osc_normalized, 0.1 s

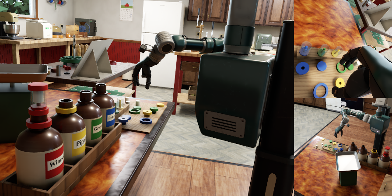R 497 -266 948, 0 1 -100, 96 -29 -1, 55, tips 15 12 125, 24 82 125, 6 82 125, -10 40 66, -22 39 60. Base. Camera -111 764 1202, 47 -84 -25, -86 -50 7

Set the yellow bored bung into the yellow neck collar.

[0.009, -0.105, -0.104, -0.001, 0.000, -0.081, -0.15, 0.000, 0.000, 0.000, 0.000, 0.000, 0.000, 0.000, 0.000, 0.000, 0.000, 0.000, 0.000, 0.000, 0.000, 0.000, 0.000, 0.000, 0.000]
